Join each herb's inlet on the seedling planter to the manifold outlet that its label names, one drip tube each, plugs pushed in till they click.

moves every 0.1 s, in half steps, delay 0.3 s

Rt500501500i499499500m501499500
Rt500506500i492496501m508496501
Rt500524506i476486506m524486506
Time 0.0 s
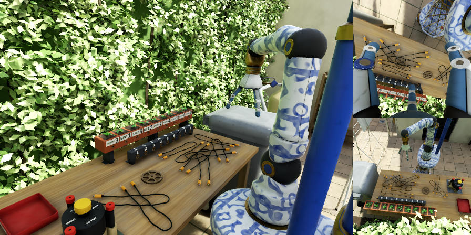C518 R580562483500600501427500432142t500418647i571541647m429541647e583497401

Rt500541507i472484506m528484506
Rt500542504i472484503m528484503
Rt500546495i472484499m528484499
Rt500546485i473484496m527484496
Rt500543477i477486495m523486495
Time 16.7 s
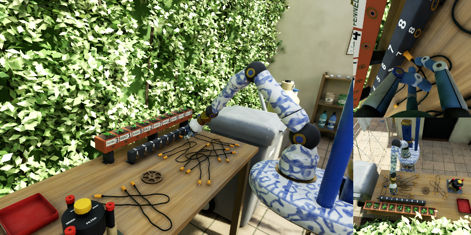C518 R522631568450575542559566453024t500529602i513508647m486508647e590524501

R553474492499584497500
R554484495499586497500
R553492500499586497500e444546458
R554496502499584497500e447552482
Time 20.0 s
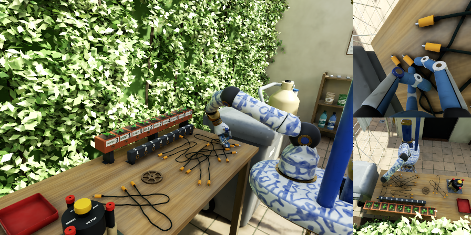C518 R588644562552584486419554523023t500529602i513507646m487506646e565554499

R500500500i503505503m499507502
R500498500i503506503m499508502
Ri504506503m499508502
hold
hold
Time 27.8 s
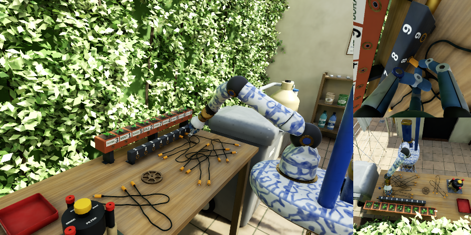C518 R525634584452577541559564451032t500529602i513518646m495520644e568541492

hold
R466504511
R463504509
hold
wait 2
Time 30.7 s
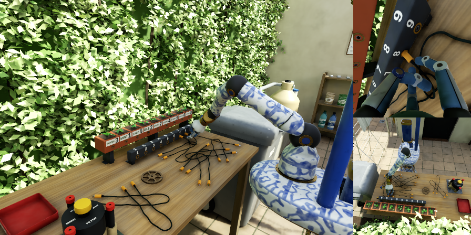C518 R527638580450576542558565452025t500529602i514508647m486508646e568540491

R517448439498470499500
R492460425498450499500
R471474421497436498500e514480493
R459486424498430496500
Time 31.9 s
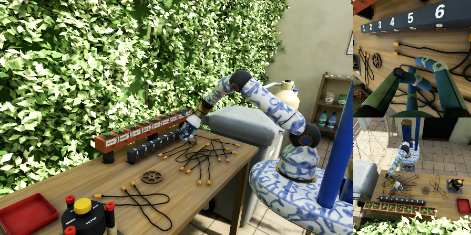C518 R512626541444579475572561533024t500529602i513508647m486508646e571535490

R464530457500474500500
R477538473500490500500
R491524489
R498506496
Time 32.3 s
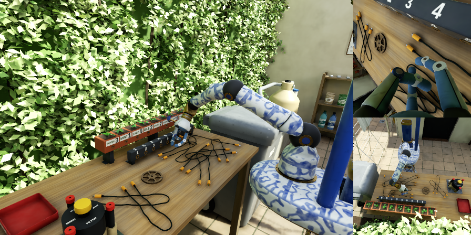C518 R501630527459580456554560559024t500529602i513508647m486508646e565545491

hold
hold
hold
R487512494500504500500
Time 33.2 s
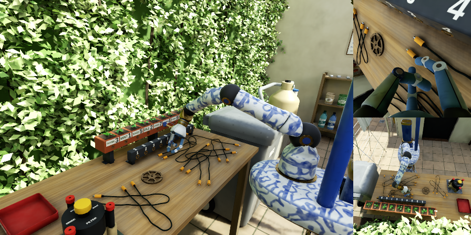C518 R496637523460580456555560559024t500529602i513508647m486508646e562550490

R497512498
hold
Ri502502501m500501502
Ri502504501m500502502
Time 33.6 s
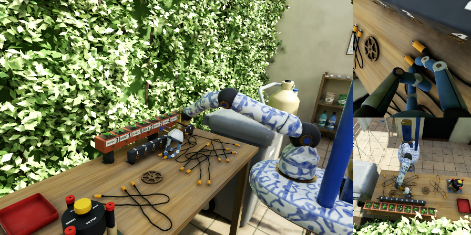C518 R493643521459581458556559558023t500529602i513507646m486508646e560554489

Ri503505502m500503503
Ri503507502m499505503
Rm498507502
Ri504508503m496508502
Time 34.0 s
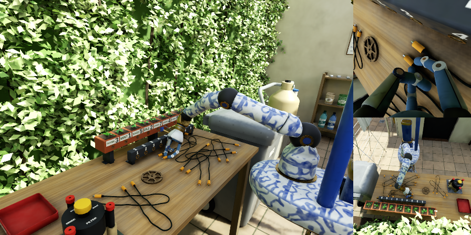C518 R493643521459581458556559558022t500529602i513506646m487506646e560554489

Ri498499500m500500499
Ri481489487m517490487
hold
Ri484491489m515492490
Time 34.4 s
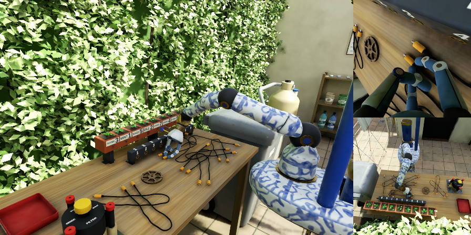C518 R493643521459581458556559558023t500529602i513508646m488507647e560554489

Ri487498493m513498493
Ri488500494m512501494
hold
Rm512501495
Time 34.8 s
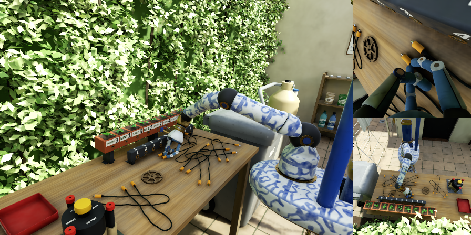C518 R493644521459581458556559558015t500529602i508500642m491500642e560554489

hold
hold
hold
R500494500
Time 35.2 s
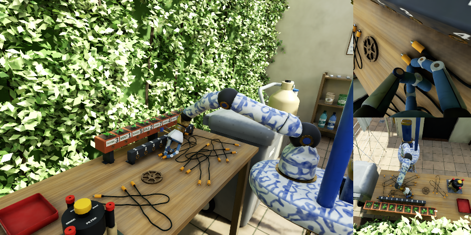C518 R493644521459581458556559558015t500529602i508501642m491501642e560554489

R503466502500504500500
R509440508500514500500
R525436524500538500500
R540450541500560500500
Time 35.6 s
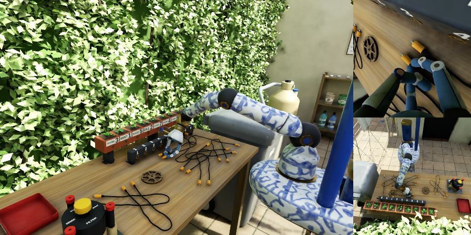C518 R493643521459581458556559558015t500529602i508501642m491501643e560554489

R546468546499572502500
R546484546499578502500e522446460
R545494547500578500500
R545500547501578498500
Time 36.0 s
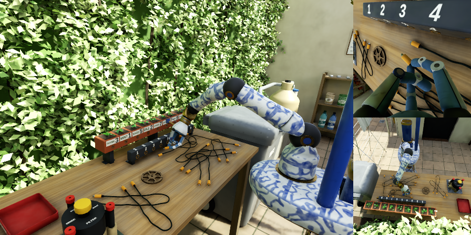C518 R498631526449581470570559541015t500529602i508501642m491501643e565540484

R543504551501578498500
R540508551501576498500
R534518554503568499500
R524526554503554499500
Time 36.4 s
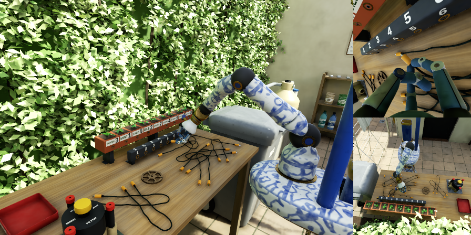C518 R508629538440580504579561494015t500529602i508501642m491501643e570529476

R503536543503532499500
R487538530502514501500
R487524515
hold
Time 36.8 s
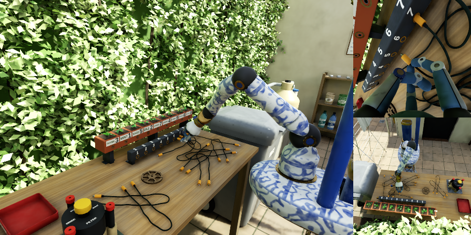C518 R515633551449580533566561456015t500529602i508501642m491501643e568530472

hold
hold
hold
hold
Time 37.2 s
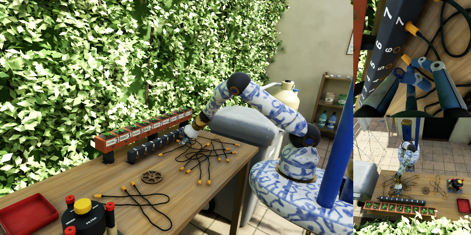C518 R514638555451579537563561452015t500529602i508501642m491501643e565535474

R495496504498502496500e498502499
R492494509497502493500e499502504
R491494511
R491496511
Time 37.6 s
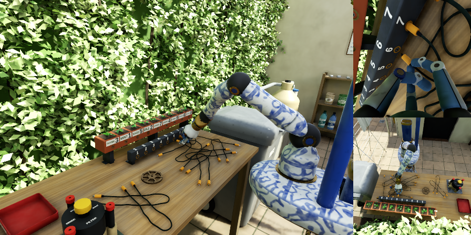C518 R513638555451579536563561452015t500529602i508501642m491501643e565535474

R490500508
R490500508
R490498508
R493496507
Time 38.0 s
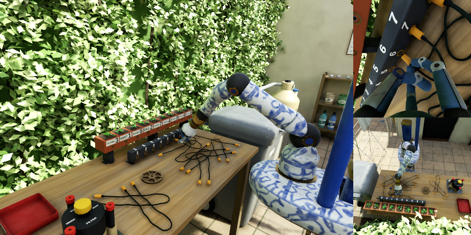C518 R511637557454581536565559451015t500529602i508501642m491501643e565536475

R494498506
hold
hold
hold
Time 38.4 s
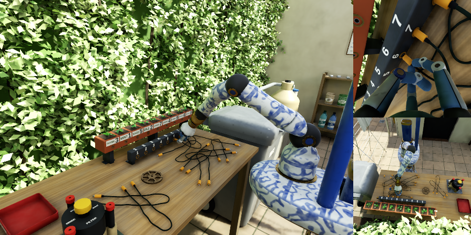C518 R510637558454581536565559451015t500529602i509503643m491504643e564537476

hold
R492496504506500509500
R488494507512500515500
R486494510
R482494512504500505500
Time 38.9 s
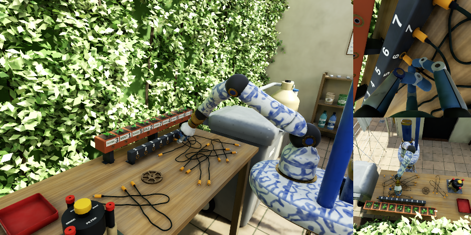C518 R509637558453580536564559452016t500529602i509504643m491504643e564537476

R481494514i488492492m512493493
R477496516m512492493
R474496517
R476496518
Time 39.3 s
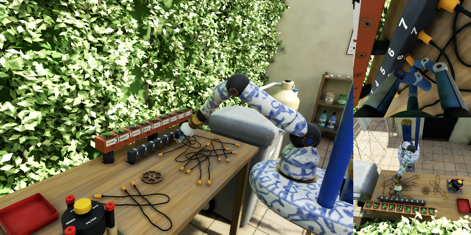C518 R508635559448576540560565454020t500529602i509510644m491509644e564537476

R475494519i487488492
R472494520
R473496518
hold
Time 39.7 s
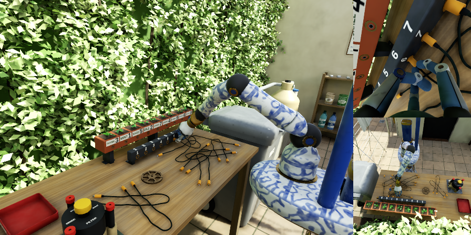C518 R506634561449576540561565454026t500529602i509515644m492515645e565537477

hold
hold
hold
hold
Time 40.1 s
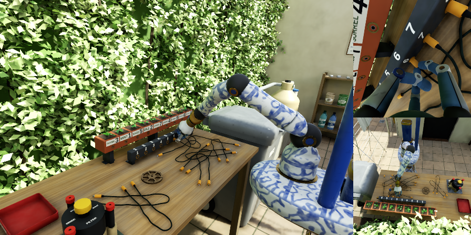C518 R505634561449577539561564454031t500529602i509519645m492519645e565537478

R490506508
R504512498
R513514492
R517510490
R512506493i487495493m512495493
Ri488500494m512501494
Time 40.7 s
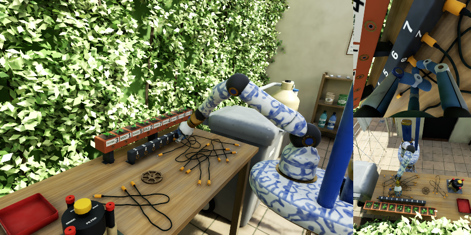C518 R507635560449576540561565454023t500529602i509512644m491512644e565537477

Ri489501495m512502495
hold
Ri506504500m495503499
Ri513508500m489506498
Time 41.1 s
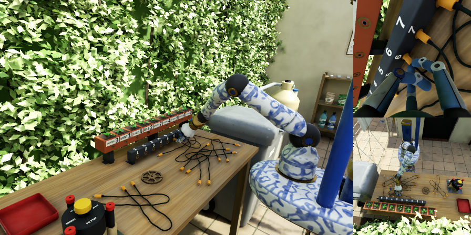C518 R509637559448575540560566455015t500529602i508503643m491502643e564537476

Ri512507498
Ri511506501m489507499
Ri501501503m499502503
Ri495498504m504500504
Ri493497503m508497503
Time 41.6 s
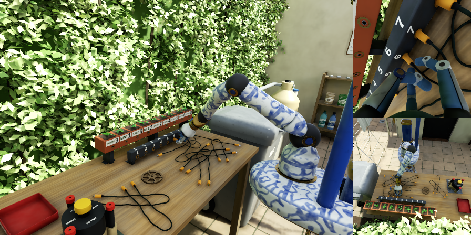C518 R509637559448575540560566455027t500529602i516508642m484507641e564537476

Rm505498502
hold
Rm501500501
Rm501500501
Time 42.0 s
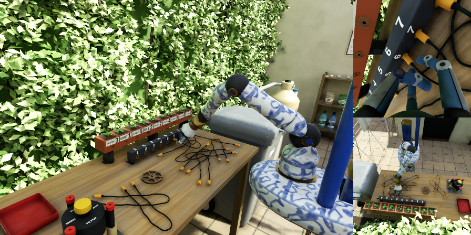C518 R509637559448575540560566455028t500529602i516509646m484509645e564537476

hold
hold
R519472482499504497500
R539448466497514498500
R543446464491540506500
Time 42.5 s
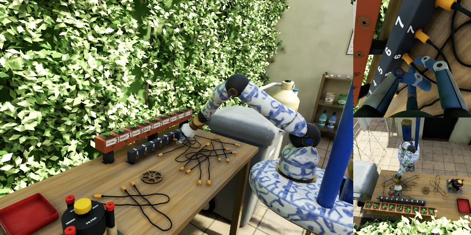C518 R509637559448575540560566455024t500529602i514508646m486508647e564537476

R537458470484564516500
R531468472482574524500
R528476476481578525500
R527480477479578527500
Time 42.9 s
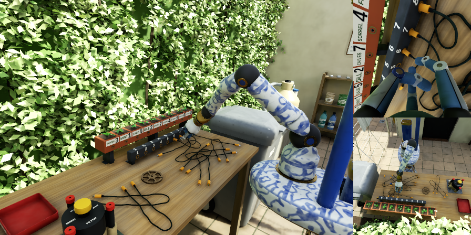C518 R517627553455576547546565440024t500529602i514508646m487507647e570527470

R529482481479578527500
R528484480478578526500
R528486480476578525500
R529486481476578525500
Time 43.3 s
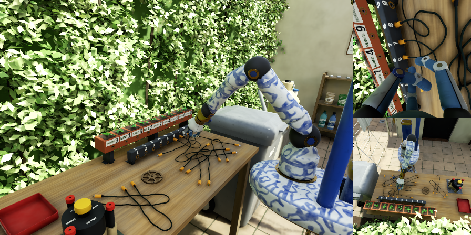C518 R524622548470576557490558419024t500529602i514508646m487507647e578518466

R530488484476578522500
R530492484475578519500
R530494484475578519500
R530494484473578518500
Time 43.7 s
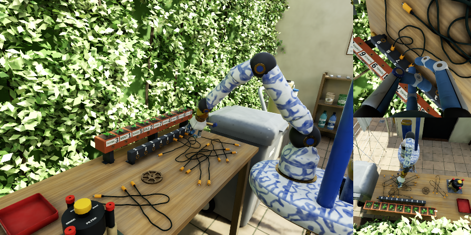C518 R531619544488582555435536433024t500529602i514508646m487507647e583515467

R531496487473578515500
R532496488472580513500
R533498486472580510500
R535500487470578509500
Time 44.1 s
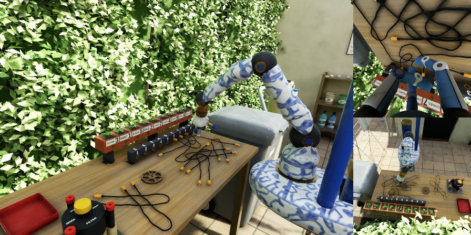C518 R538618540505592540404515478024t500529602i514508646m487507647e585514470

R534500489469578506500
R536500490467578502500
R538504490465576498500
R540506491463576494500
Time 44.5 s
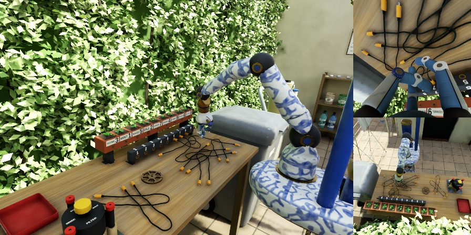C518 R546618536514598512407508535024t500529602i514508646m487507647e585515476

R543508490462576492500
R544516488460572488500
R544526488458568484500
R537542488461556483500
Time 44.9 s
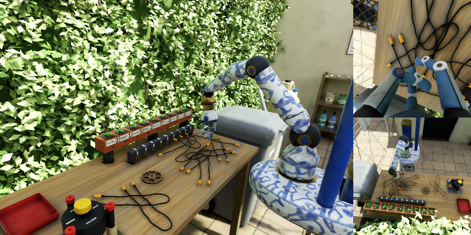C518 R554619533513597478442526577024t500529602i514508646m487507647e585519485

R531554487465542484500
R519558486479524488500
R508554488e482534517
R503532492498500499500
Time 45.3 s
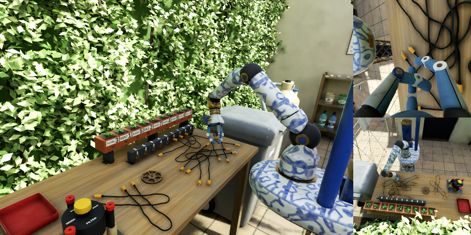C518 R563626529506584446486555583024t500529602i514508646m487507647e584527498

hold
hold
hold
hold
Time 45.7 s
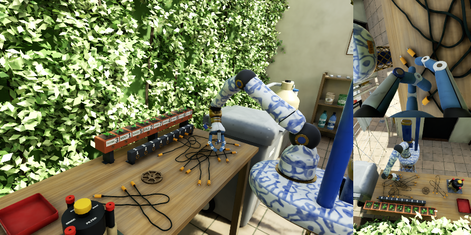C518 R564635527505579440494561579024t500529602i514508646m487507647e581535503

hold
R499512487509498501500
R496526473513498502500
R497530469513500502500
R497532476510500499500
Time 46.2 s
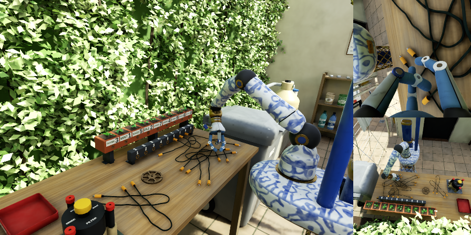C518 R564635527505580441494560580024t500529602i514508646m487507647e581535504

R499528483
R499522490502500501500
R501512496
Ri500501501
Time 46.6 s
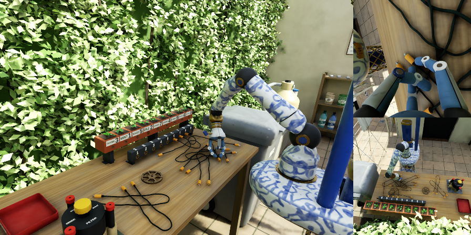C518 R564642521505585448493553585024t500529602i514508646m487507647e579532499

Ri500503503m498504502
Ri501505504m497507503
Ri502507504m496509503
R501502498i504510504m496511503
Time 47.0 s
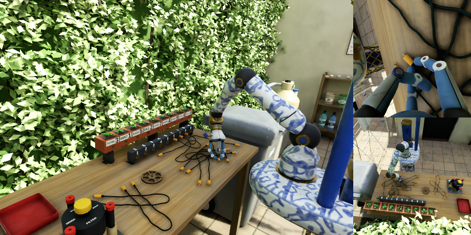C518 R564644521504585448492552585021t500529602i513506645m488505646e579533499

R501500498i506512504m496513503
hold
hold
hold
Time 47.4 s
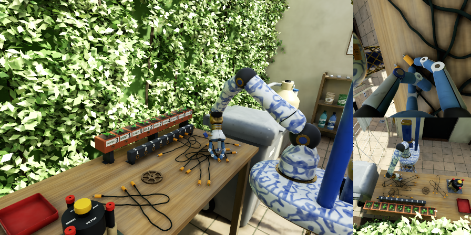C518 R564644520504585448492552585022t500529602i511507647m487508646e579532499

hold
Ri492493497m507493499
Ri483488488m517487489
Ri483489488
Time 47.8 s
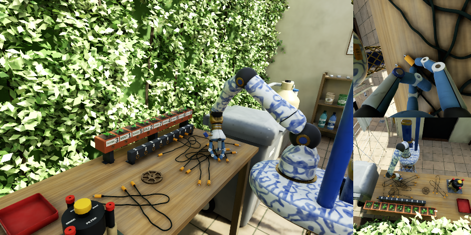C518 R564643520504585448492552585024t500529602i512509648m487510647e579532498

Ri486494490m514494491
R500498500i487500493m513500494
hold
hold
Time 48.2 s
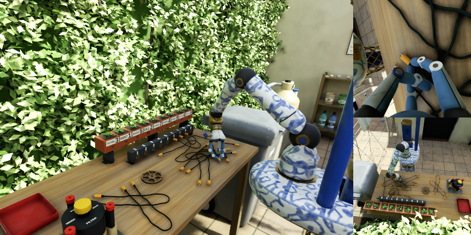C518 R564644520504585448492552585015t500529602i508499644m491500644e579533499

hold
hold
hold
hold
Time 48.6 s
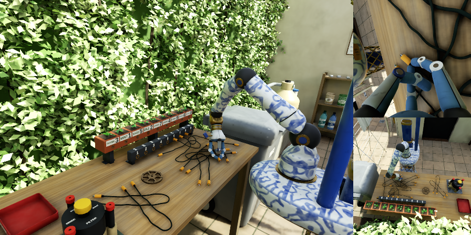C518 R564644520504585448492552585015t500529602i509501644m491502644e579533499

R498466506500506500500
R498436518500514500500
R493436543498536499500
R486452568498558499500
R484472578497570501500
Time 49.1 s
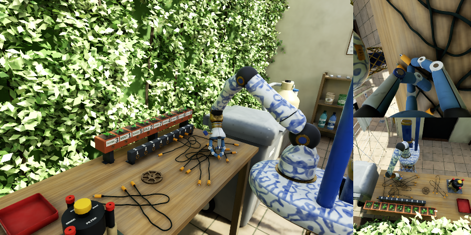C518 R563639521503585448495552585015t500529602i509501644m491502644e580531498

R485486577497576501500
R484494574499580502500
R485498569499580502500e512498511
R486500568499582502500e508496503
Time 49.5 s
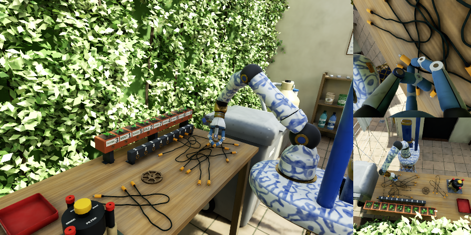C518 R559630536480585451533553578015t500529602i509501644m491502644e586528502

R484502567500582500500e507492497
R485502565502582501500e504488491
R485502565502582501500e498488484
R483504565502582501500e492492483
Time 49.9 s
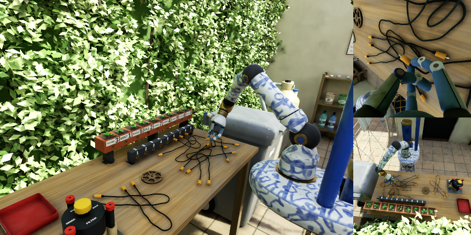C518 R555629552454584470571555544015t500529602i509501644m491502644e589529505

R480504569502580501500e483496482
R478508572502578501500
R474512574503576499500
R472518570503566499500
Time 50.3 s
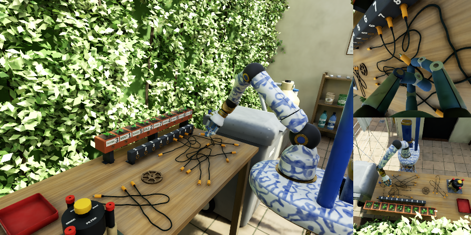C518 R551629568444583502583556494015t500529602i509501644m491502644e589527503

R472526563503554499500
R472534549503534499500
R474536531503514499500
R486524514
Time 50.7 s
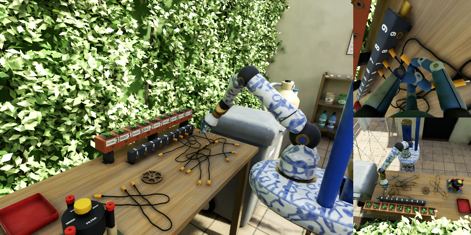C518 R545632585452583530568556454015t500529602i509501644m491502644e582530500

hold
hold
hold
hold
